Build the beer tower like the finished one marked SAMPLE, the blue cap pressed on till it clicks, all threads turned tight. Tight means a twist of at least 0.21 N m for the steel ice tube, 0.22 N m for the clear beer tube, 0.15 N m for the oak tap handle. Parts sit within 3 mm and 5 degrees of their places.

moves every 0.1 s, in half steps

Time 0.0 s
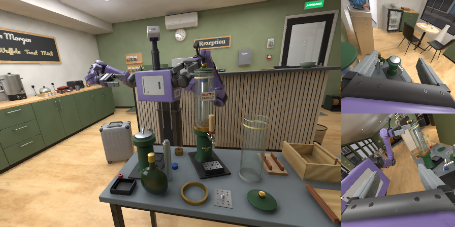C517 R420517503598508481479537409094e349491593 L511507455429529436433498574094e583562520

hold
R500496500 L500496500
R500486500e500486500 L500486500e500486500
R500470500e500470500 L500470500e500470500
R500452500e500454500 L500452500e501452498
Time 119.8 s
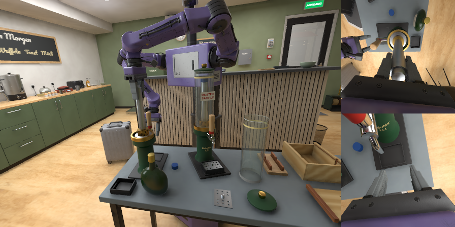C517 R465597458490589455403500522056e428482512 L463532416500600500461500408031e545459413

L502500501500492500468
hold
L501500503500504500500
L501500503500528500500
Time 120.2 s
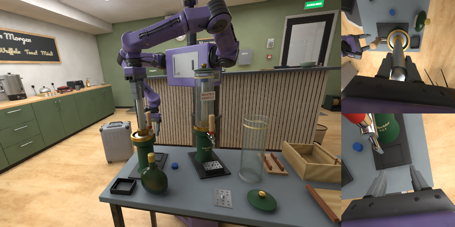C517 R465597458490589455403500522056e428482512 L463532416500600500462500407031e545459413

L501500503500560500500
L501500503500600500500
L501500503500630500500
L501500503500648500500
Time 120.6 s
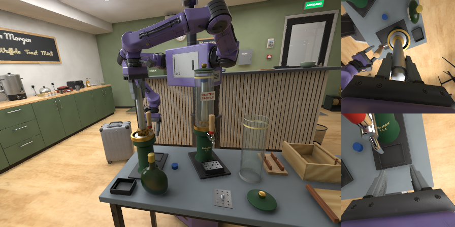C517 R465597458490589455403500522056e428482512 L463532416500600500422500437031e545460413

L502500501500656500500
L502500501500660500500
L502500501500660500500
L502500501500660500500
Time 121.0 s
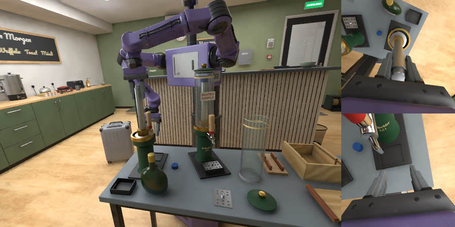C517 R465597458490589455403500522056e428482512 L463532416500600500401500516031e545461412

L502500501500660500500
L500500500500660500500
L499500502500662500500
L499500502500662500500
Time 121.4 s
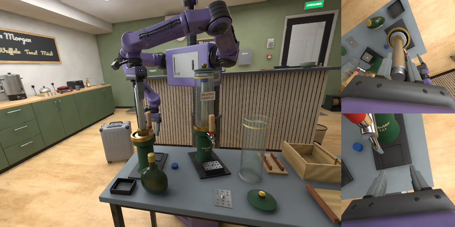C517 R465597458490589455403500522056e428482512 L463532416500600500438500579031e545461412

L499500502500662500500
L499500502500660500500
L499500502500660500500
L499500502500660500500
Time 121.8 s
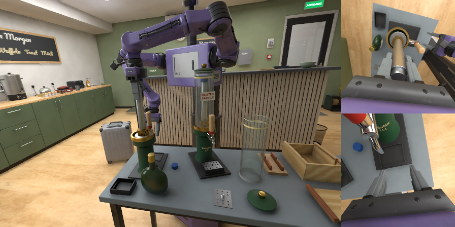C517 R465597458490589455403500522056e428482512 L463532416500600500529500596031e545462411

L499500502500662500500
L499500502500662500500
L499500502500662500500
L499500502500660500500
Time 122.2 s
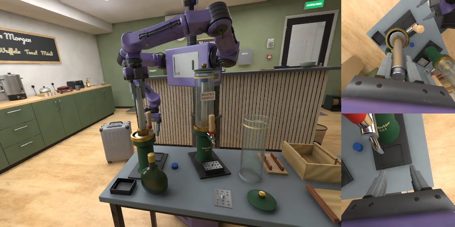C517 R465597458490589455403500522056e428482512 L463532416500600500591500541031e545462411

L501500503500660500500
L501500503500660500500
L501500503500658500500
L501500503500640500500
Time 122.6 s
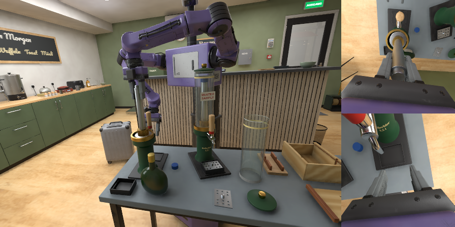C517 R465597458490589455403500522056e428482512 L463532416500600500591500459031e546463411

L501500503500614500500
L501500503500574500500
hold
hold
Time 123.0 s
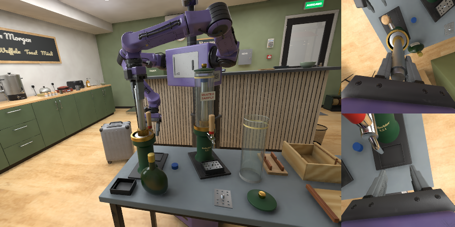C517 R465597458490589455403500522056e428482512 L463532416500600500567500426031e546463411

hold
hold
hold
L501500503500500500511
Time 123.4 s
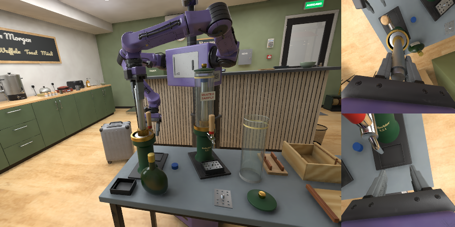C517 R465597458490589455403500522056e428482512 L463532416500600500566500425032e546463411

hold
hold
hold
L500500500500494500500
L498500499500472500500e499494504
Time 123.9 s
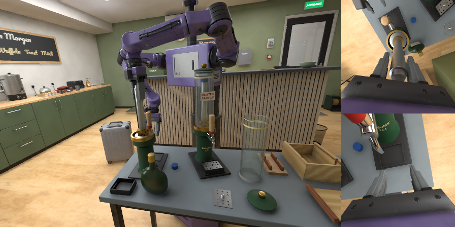C517 R465597458490589455403500522056e428482512 L463532416500600500567500425042e546463411

L498500499500440500500
L498500499500402500500
L500500500500372500500
L500500500500354500500
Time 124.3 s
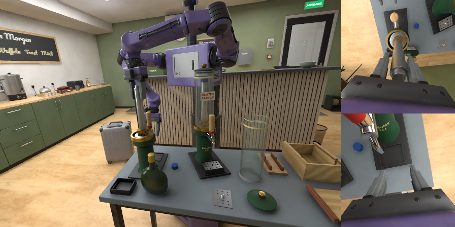C517 R465597459490589455403500522056e428482512 L463532416500600500591500459042e545462411

L500500500500346500500
L500500500499342502500
L500500500499340502500
L500500500499340502500
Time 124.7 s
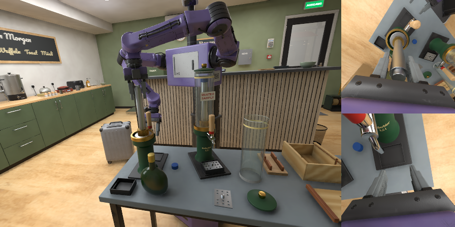C517 R465597458490589455403500522056e428482512 L463532416500600500592500539042e545462411

L502498501500340500500
L502500501500340500500e499494504
L500500500500340500500
L500500500500340500500
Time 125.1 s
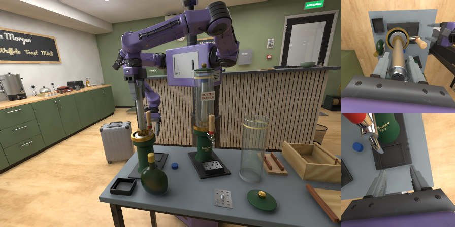C517 R465597458490589455403500522056e428482512 L463532416500600500532500595042e545462411

L500498500500340500500
L500498500500340500500
L500500500500340500500
L500500500500340500500
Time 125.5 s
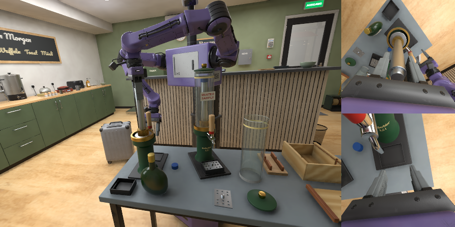C517 R465597458490589455403500522056e428482512 L463532416501600500450500586042e545461412

L500500500500340500500
L500500500500340500500
L500500500500340500500e500492504
L500500500500340500500
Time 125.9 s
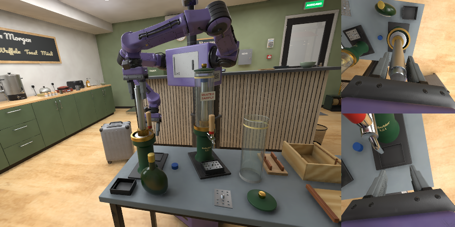C517 R465597458490589455403500522056e428482512 L463532416500600500402500519042e545461412

L500498500500340500500
L502500501500340500500
L502500501500344500500
L502500501500362500500
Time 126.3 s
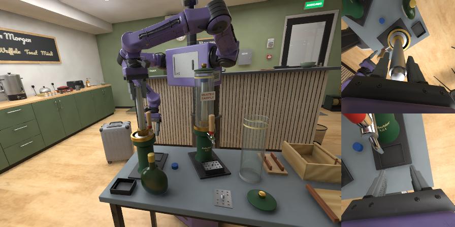C517 R465597458490589455403500522056e428482512 L463532416500600500415500448042e545460412

L500500500500388500500
L500500500500424500500
L500500500500456500460
L500500500500480500460
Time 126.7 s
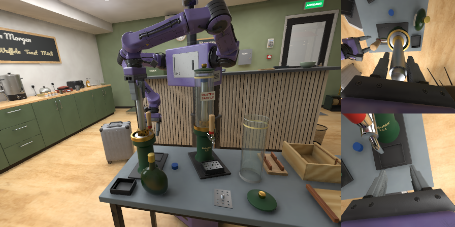C517 R465597458490589455403500522056e428482512 L463532416500600500460500408035e545460412

L500500500500492500465
hold
L500500500500504500500
L500500500500528500500
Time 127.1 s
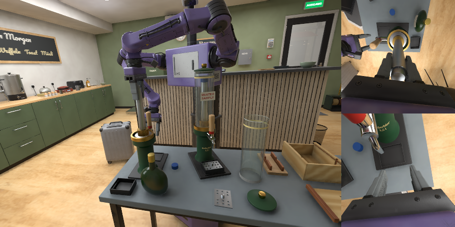C517 R465597458490589455403500522056e428482512 L463532416500600500463500407031e545460413

L500500500500560500500
L500500500500598500500
L500500500500628500500
L500500500500646500500
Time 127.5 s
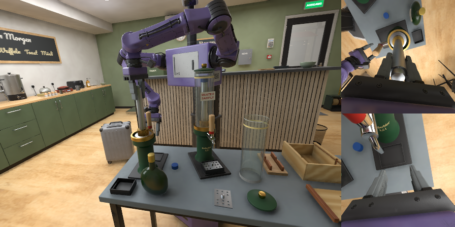C517 R465597458490589455403500522056e428482512 L463532416500600500429500430031e545460412

L500500500500656500500
L500500500500660500500
L500500500500660500500
L500500500500660500500
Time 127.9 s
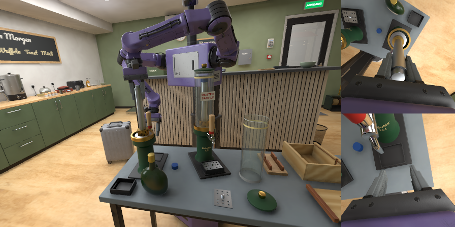C517 R465597458490589455403500522056e428482512 L463532416500600500400500506031e545461412

L500500500500660500500
L500500500500662500500
L498500499500662500500
L498500499500662500500
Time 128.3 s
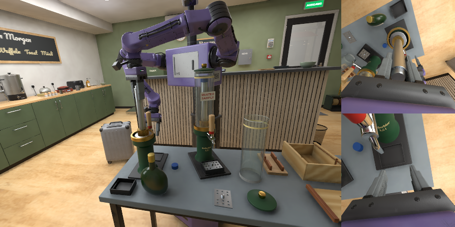C517 R465597458490589455403500522056e428482512 L463532416500600500430500572031e545462411

L498500499500660500500
L497500501499660502500
L497500501499660502500
L497500501499662502500
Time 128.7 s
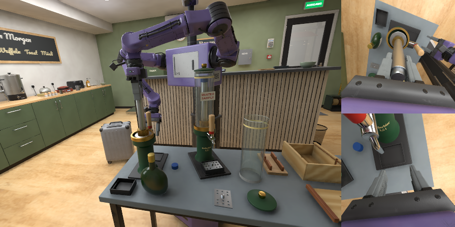C517 R465597458490589455403500522056e428482512 L463533416500600500519500598031e545462411

L497500501499662502500
L497500501499662502500
L497500501500660500500
L499500502500660500500
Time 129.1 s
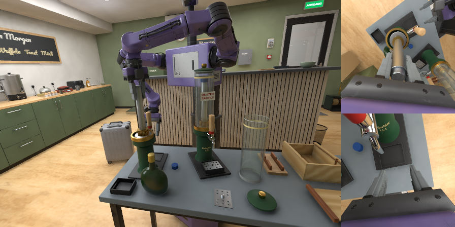C517 R465597458490589455403500522056e428482512 L463533416500600500581500559031e545462411

L499500502500660500500
L499500502500662500500
L499500502500658500500
L499500502500640500500
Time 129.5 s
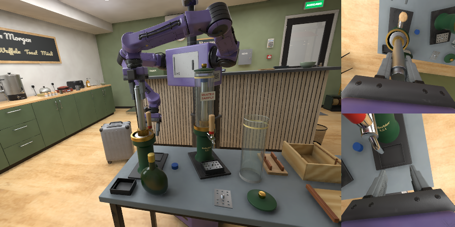C517 R465597458490589455403500522056e428482512 L463533416500600500595500468031e545463411

L499500502500612500500
L499500502500574500500
hold
hold
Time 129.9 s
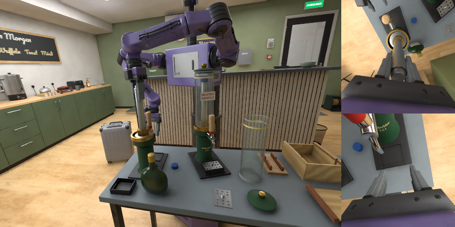C517 R465597458490589455403500522056e428482512 L463533416500600500568500427031e545463411

hold
hold
hold
L499500502500500500511
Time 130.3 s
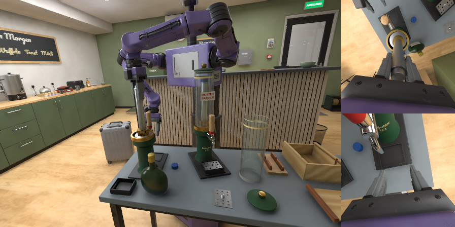C517 R465597458490589455403500522056e428482512 L463533416500600500567500426032e545463411

hold
hold
hold
L500498500500496500500
L500498500500472500500e500494504
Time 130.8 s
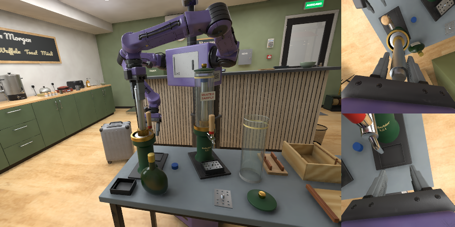C517 R465597458490589455403500522056e428482512 L463533416500600500567500426042e545463411

L500498500500442500500
L500500500500402500500
L500500500500372500500
L501500498500354500500
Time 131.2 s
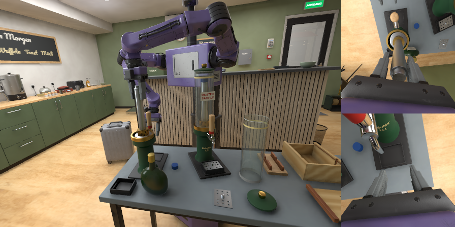C517 R465597459490589455403500522056e428482512 L463533416500600500591500459042e545462411

L501500498500346500500
L501500498500342500500
L502500501500340500500
L502500501499340502500
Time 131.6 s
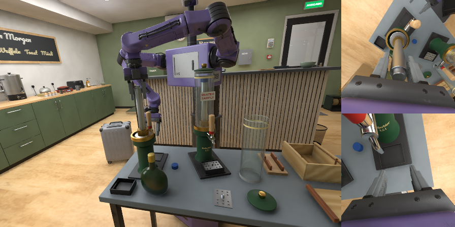C517 R465597458490589455403500522056e428482512 L463533416500600500596500529042e545462411

L500500500499340502500
L500500500499340502500e499494502
L500500500500340500500
L499500502500340500500
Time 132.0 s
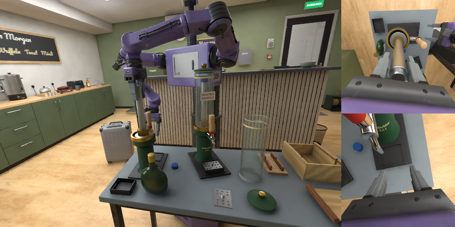C517 R465597458490589455403500522056e428482512 L463533416500600500532500595042e545462411

L499500502500340500500
L500498500500340500500
L500498500500340500500
L500500500500340500500
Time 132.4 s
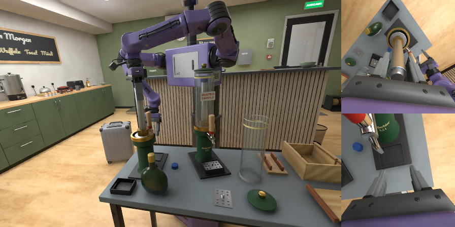C517 R465597458490589455403500522056e428482512 L463533416500600500450500586042e545461412

L500500500500340500500
L500500500500340500500
L500500500500340500500e500492504
L502500501500340500500
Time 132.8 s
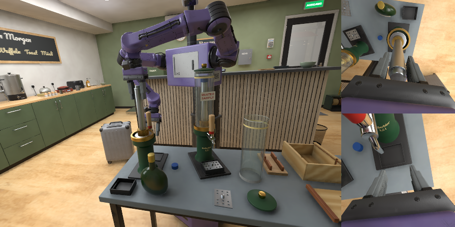C517 R465597458490589455403500522056e428482512 L463533416500600500402500519042e545461412

L502500501500340500500
L502500501500340500500
L500500500500344500500
L500500500500362500500
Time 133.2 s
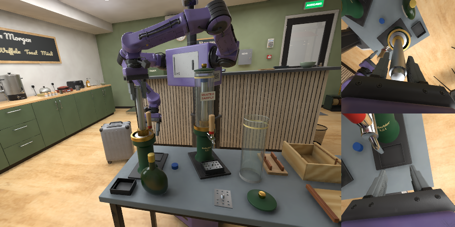C517 R465597458490589455403500522056e428482512 L463533416500600500421500439042e545460412

L500500500500388500500
L500500500500424500500
L500500500500456500493
hold
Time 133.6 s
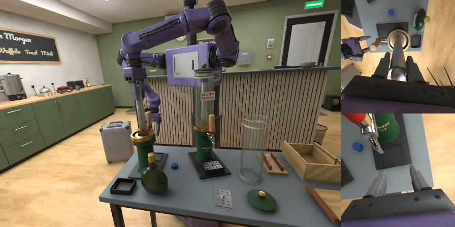C517 R465597458490589455403500522056e428482512 L463533416500600500458500409039e545460412

L500498500500492500493
hold
L500500500500498500493
L500500500500500500500
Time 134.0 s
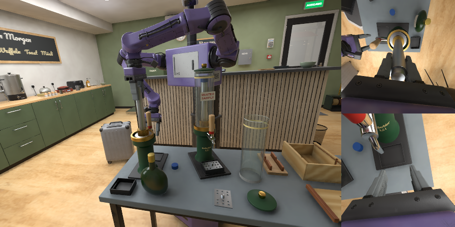C517 R465597458490589455403500522056e428482512 L463533416500600500463500407031e545460412

L500500500500504500500
L500500500500528500504
L500500500500560500500
L500500500500598500500
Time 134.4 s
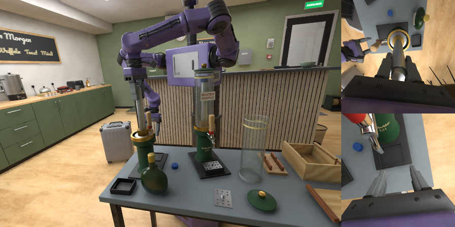C517 R465597458490589455403500522056e428482512 L463533416500600500448500415032e545460412

L500500500500628500500
L500500500500648500500
L500500500500656500500
L500500500500660500500
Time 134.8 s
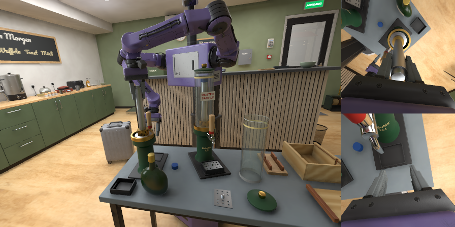C517 R465597458490589455403500522056e428482512 L463533416500600500403500474032e545461412

L500500500500660500500
L498500499500660500500
L498500499500660500500
L498500499500662500500
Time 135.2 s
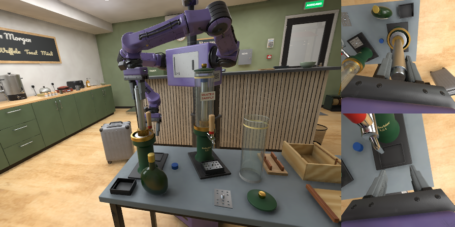C517 R465597458490589455403500522056e428482512 L463533416500600500417500555032e545462412

L498500499500662500500
L498500499500662500500
L498500499500660500500
L498500499500660500500
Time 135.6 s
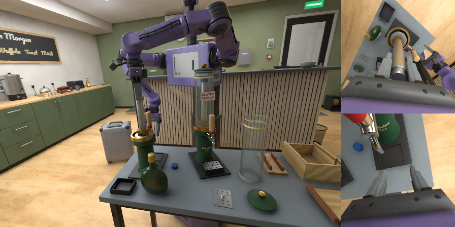C517 R465597458490589455403500522056e428482512 L463533416500600500487500599032e545462411

L497500501500660500500
L497500501500662500500
L497500501500662500500
L497500501500662500500
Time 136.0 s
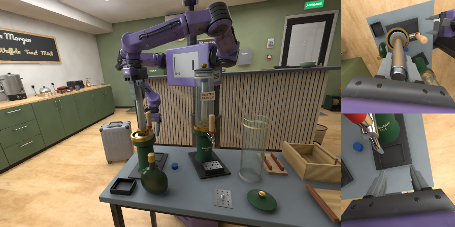C517 R465597458490589455403500522056e428482512 L463533416500600500566500575032e545462411

L497500501500660500500
L497500501500660500500
L497500501500660500500
L499500502500662500500
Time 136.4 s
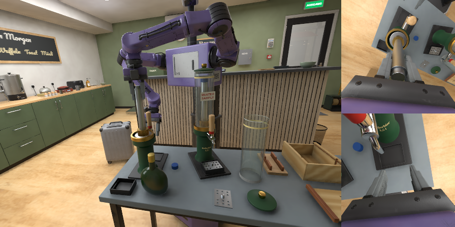C517 R465597458490589455403500522056e428482512 L463533416500600500599500510032e545463411

L499500502500658500500
L499500502500640500500
L499500502500614500500
L499500502500576500500
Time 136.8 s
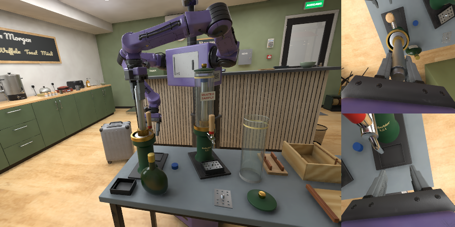C517 R465597458490589455403500522056e428482512 L463533416500600500575500434031e545463411

hold
hold
hold
hold
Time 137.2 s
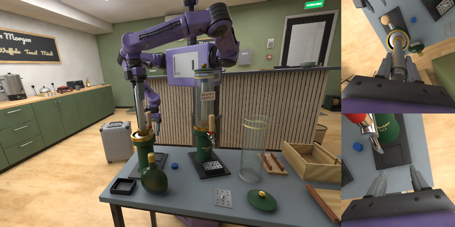C517 R465597458490589455403500522056e428482512 L463533416500600500567500426032e545463411

hold
L499500502500502500516
hold
hold
hold
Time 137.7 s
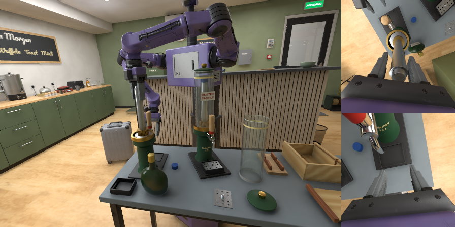C517 R465597458490589455403500522056e428482512 L463533416500600500567500425048e545463411

hold
hold
R526502495500496500500 L500478500
R554504488500490500500 L500456500
R588506476500484500500 L500432500
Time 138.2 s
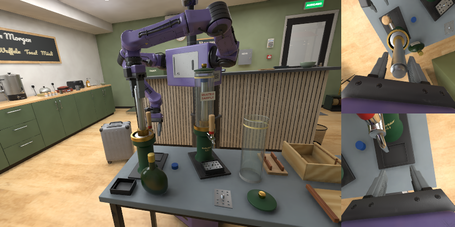C517 R469597458491589455402500520056e429483511 L463529416500600500567500425048e546462411

R611504463497478501500 L503422499500498500500
R615500439497474501500 L510410495500490500500e514456518
R609496418496470500500 L521406489500476500500e524454516
R588492393496470499500 L547420477500444500500e550456504
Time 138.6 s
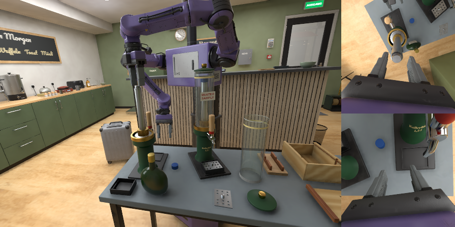C517 R486598448497588453400500506056e437486500 L464516415500600500571500430048e548456413

R572492380496470499500 L573444466500412500540
R555500373498472499500 L596474457500388500540
R545510378500476500500e575508450 L605494455500376500529
R535526393503480499500e565526459 L612512455500372500500
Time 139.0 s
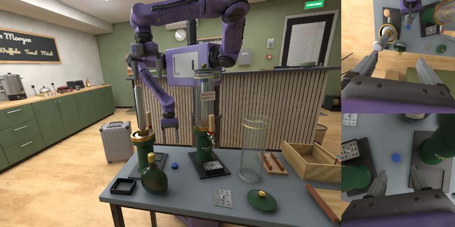C517 R495598429504588453400500492056e448487492 L478511409500600499598500480093e560452411

R526538416504486500500e553544469 L612524459500370500500e576504480
R514546446e532556482 L614534465501370498500e611518478
R505546470 L615538469500370500500
R500534489 L618540470500370500500
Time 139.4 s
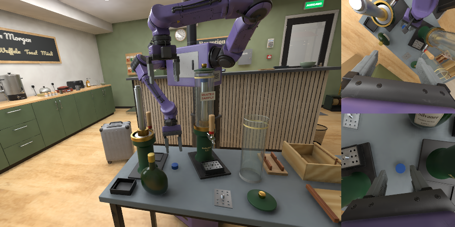C517 R498605421506589455401500487056e455494488 L496516403500600499588500547093e577454407

L620544471500368500500
R500508500 L624544473501368498500
L625546475501370498500
L626546478499370497500
